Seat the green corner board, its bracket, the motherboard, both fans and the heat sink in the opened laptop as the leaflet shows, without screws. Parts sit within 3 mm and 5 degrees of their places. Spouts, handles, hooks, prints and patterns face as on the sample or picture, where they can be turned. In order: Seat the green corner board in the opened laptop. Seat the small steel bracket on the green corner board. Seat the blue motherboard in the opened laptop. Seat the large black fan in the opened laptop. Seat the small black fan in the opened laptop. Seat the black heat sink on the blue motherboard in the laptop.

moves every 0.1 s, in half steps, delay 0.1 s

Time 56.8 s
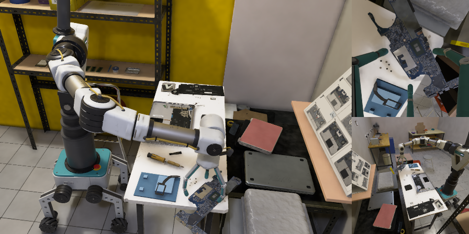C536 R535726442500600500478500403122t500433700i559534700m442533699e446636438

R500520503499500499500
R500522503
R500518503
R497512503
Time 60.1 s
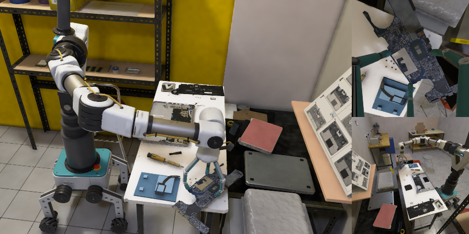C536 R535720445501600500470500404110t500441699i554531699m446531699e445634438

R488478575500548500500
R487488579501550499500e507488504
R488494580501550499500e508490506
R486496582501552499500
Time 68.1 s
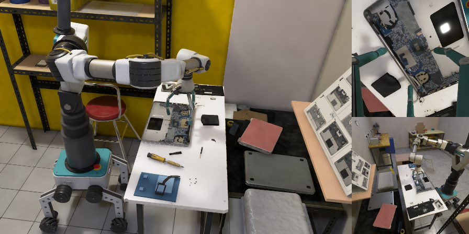C536 R519719551500600500461500592138t500424701i565537701m435538701e479621475

hold
Rm497502499
hold
hold
B500500505
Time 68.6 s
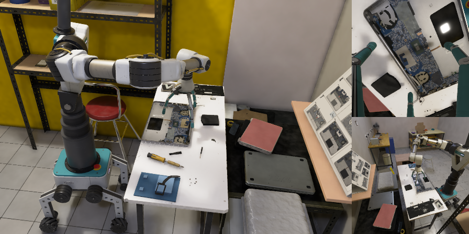C536 R519719551500600500461500592175t500403700i583548700m416548699e479621475

B500500519
B500500538
B500500553
B500500558
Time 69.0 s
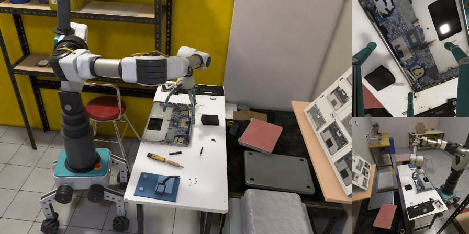C536 R520719561500600500455500589175t500403700i583548700m416548699e484621480

B500500554
R497496500 B500500541
B500500522
hold
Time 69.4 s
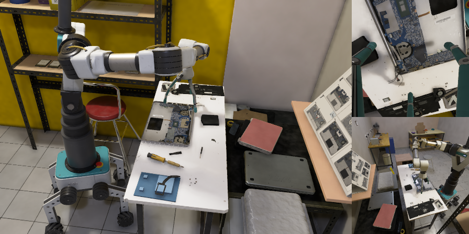C536 R520719581500600500443500582175t500403700i583548700m416548699e497621497

hold
hold
hold
hold
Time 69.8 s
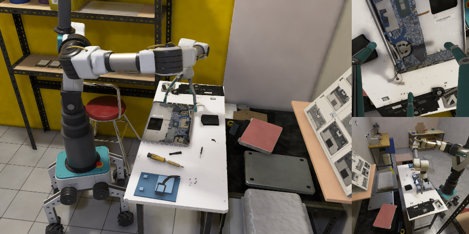C536 R520719580500600500443500582175t500403700i583548700m416548699e497621498

R500492508500496500500t500502500i499499500m502499500
R504488516500490500500t500507500i494496500m507496500
R508488531500478500500t500512500i490494500m510494500
R514492547499468499500t500511500i490495500m510494500
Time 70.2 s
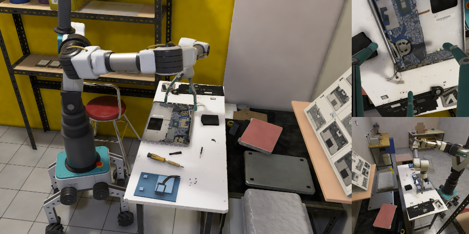C536 R520718582500600500440500580168t500409700i579545700m422545700e498621498

R518498560499460499500t500511500i490495500m510494500
R521498568499454499500t500511500i491495500m510494500
R522498573499452499500t500511500i491494500m510494500
R522498573499450499500t500511500i491494500m510494500
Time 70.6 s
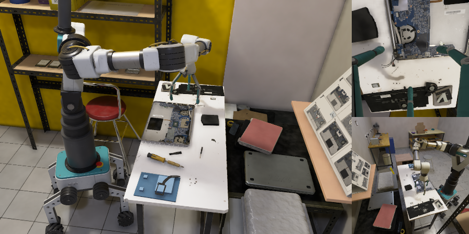C536 R523717591500600500424500565137t500425700i565538700m436537700e500622507

R522498573499450499500t500511500i491495500m510494500
R522498573500450500500t500511500i490495500m510494500
R523496574501450499500t500511500i490495500m510494500
R525498573501450499500t500511500i490494500m510494500
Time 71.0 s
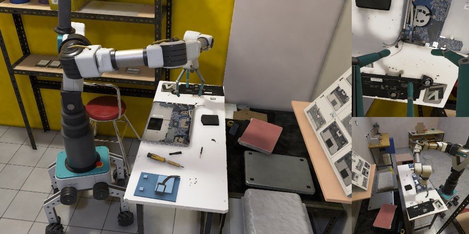C536 R527717603500600499409501541107t500440700i553531700m449529700e502625519

R524498571500450497500t500511500i490494500m510494500
R524498571499450499500t500511500i490494500m510494500
R522498573499450499500t500512500i490494500m511494500
R522498573499450499500t500511500i490494500m509495500
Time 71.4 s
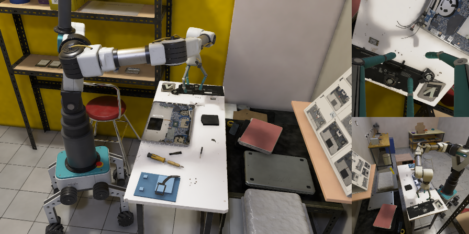C536 R532717614501600499401501514077t500455700i540523700m462522700e503627530

R522498573499450499500t500505500i495497500m505498500
R525498573501450499500t500503500i495497500m503499500
R523504574501450499500t500506499i493496499m507496499
R524512571501450499500t500502500i498499500m501499500
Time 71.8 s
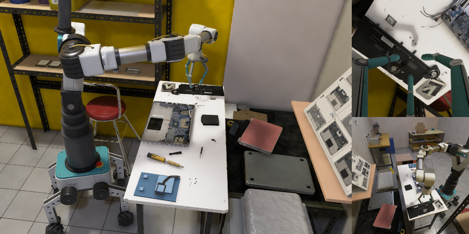C536 R536717626501600499401501486060t500464700i532518700m469518700e501630544

R521522568499452499500
R518530563499456499500t500498500i502501500
R514532550499466499500
R510526534501476499500
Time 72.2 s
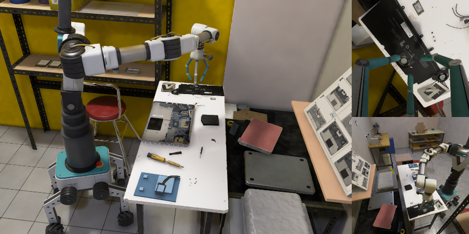C536 R539721637501600499408500460057t500465700i530518700m470517700e498636558

hold
R501504507501494499500
hold
hold
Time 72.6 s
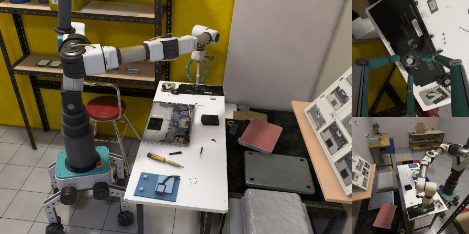C536 R541724640501600500412501453057t500465699i530518699m470517700e496639563

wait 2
R497502500
R499508501
R497516503500502500500
R497522503
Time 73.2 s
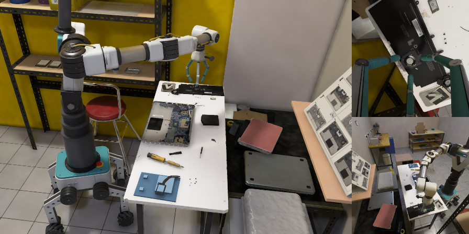C536 R541725640501600500412501453057t500465699i530518699m470517700e496639563

R496524501501504501500
R497520500
R499514499
hold
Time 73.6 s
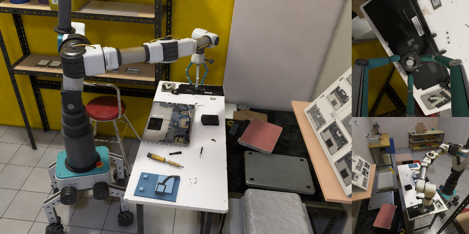C536 R541729641500600500411500454057t500465699i530518699m470517700e496642564

hold
R497500500
Rt500505500i495497500m505497500
Rt500511500i490494500m510494500
Rt500502500i498499500m502499500
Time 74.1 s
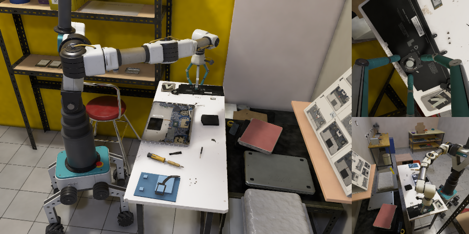C536 R541730641500600500411500455055t500466699i529517699m471517700e496643564

Rt500504499i495497499m505497499
hold
Rt500505500i494497499m506497499
Rt500503500i495497499m505497499
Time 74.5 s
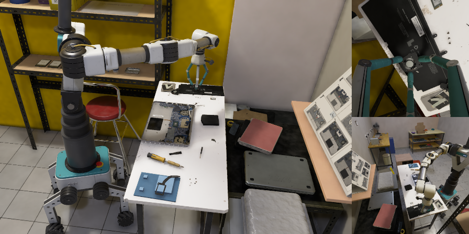C536 R541730641500600500411500455043t500472699i524514699m476514699e496643564

Rt500503500i495497499m505497499
Rt500503499i496498499m504498499
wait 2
R499498501
R499494501
R497486503
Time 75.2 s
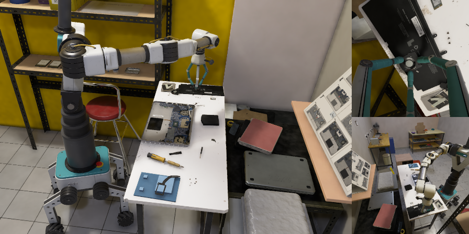C536 R541729641500600500411500455036t500475699i521512699m479512699e496643564

R496476501
R496466501
R497462500
R497466500
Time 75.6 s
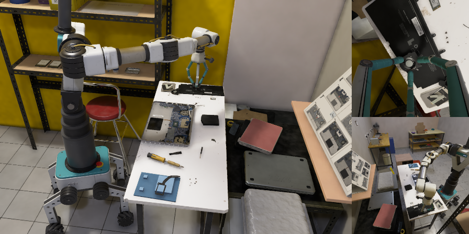C536 R541726641500600500411500454036t500475699i521513699m479512699e496641564

R497474500
hold
hold
hold
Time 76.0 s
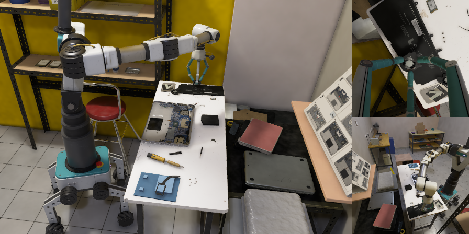C536 R541722641500600500411500455036t500475699i521513699m479512699e496639563

hold
R495484494499494499500
R492472483499488499500
R488466464499478499500
R483470447500468500500
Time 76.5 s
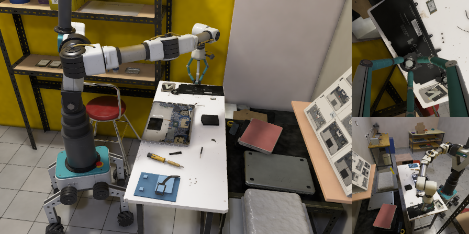C536 R540721640501600500412501452036t500475699i521513699m479512699e496637562

R479482432499458501500
R477490423499452501500
R474494420499448501500e518482409
R473498419500448500500
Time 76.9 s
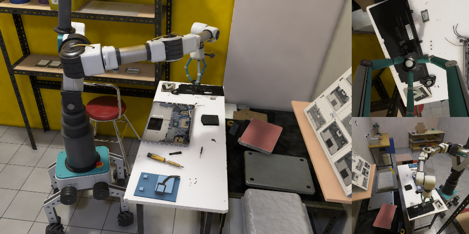C536 R538717630501600500424500435036t500475699i521513699m479512699e500633549

R473498419500448500500
R474498417499448501500
R475498419499448501500
R475498419499448501500
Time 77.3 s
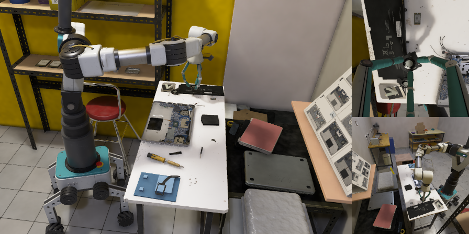C536 R534717616501600500446501416036t500475699i521513699m479512699e503630533

R474498420499448501500
R474496420500448500500
R474496420500448500500
R475496419500450500500
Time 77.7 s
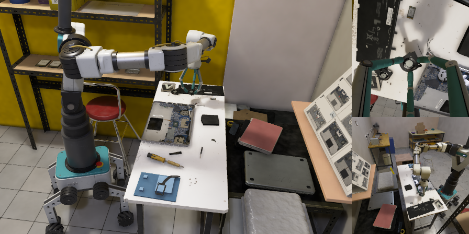C536 R530717603501600500473500404036t500475699i521513699m479512699e503629519

R474498417497450500500
R475498419497448500500
R474500420497448500500e480498420
R474502420499448501500e477500420
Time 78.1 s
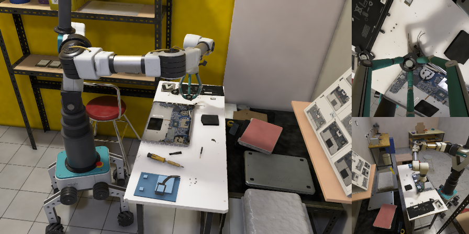C536 R527717589501600500501500400036t500475699i521513699m479512699e501629505

R474512423499452501500
R476522429499454501500
R483526444499464501500
R487524460499474501500
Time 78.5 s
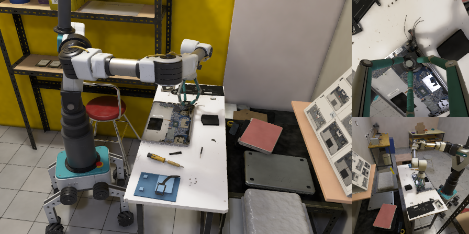C536 R523719576501600500529500404036t500475699i521513699m479512699e497629493

R492516480
hold
hold
hold
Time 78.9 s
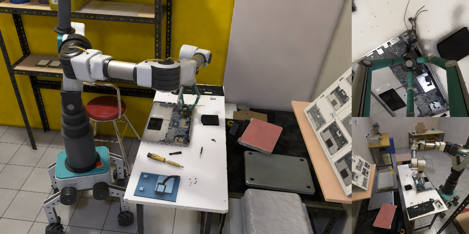C536 R522722571500600500540500408036t500475699i521513699m479512699e496631488

hold
R499502501
R499506501
R499514501
R497522503
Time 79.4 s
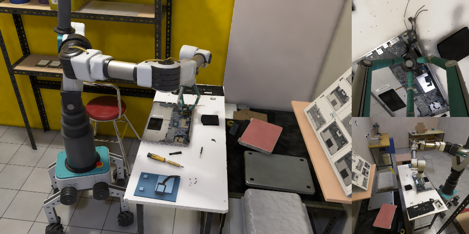C536 R522723571500600500540500408036t500475699i521513699m479512699e496632488

R497524503
R497520503
R499512501
R499506501
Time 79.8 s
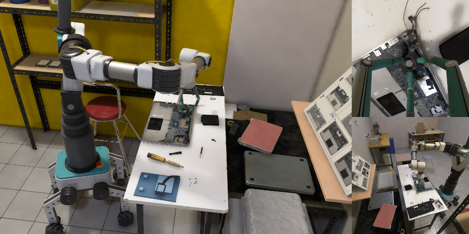C536 R522727571500600500540500408036t500475699i521513699m479512699e496634489

R499502501501498499500
hold
Rt500501500i498499500m502499500
R497498500500500500500t500498500i502501500m498501500
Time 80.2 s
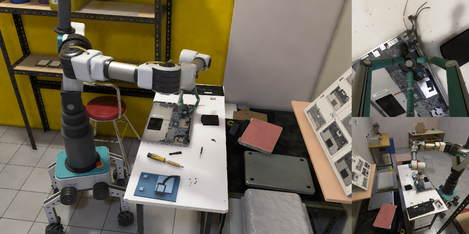C536 R522728571500600500541500409036t500475699i521513699m479512699e496634489

Rt500495501i505502501m495503501
Ri505503501m494503501
hold
hold
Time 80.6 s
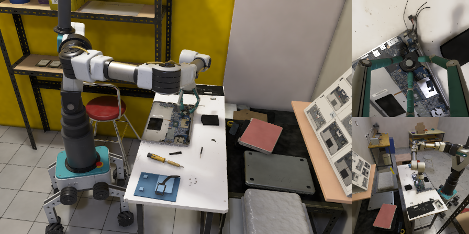C536 R522728571500600500541500409045t500470700i525514699m476514699e496634488

R497498503m498501500
hold
Rm498502500
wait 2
R499490501
R499480501m499500500
R497462503
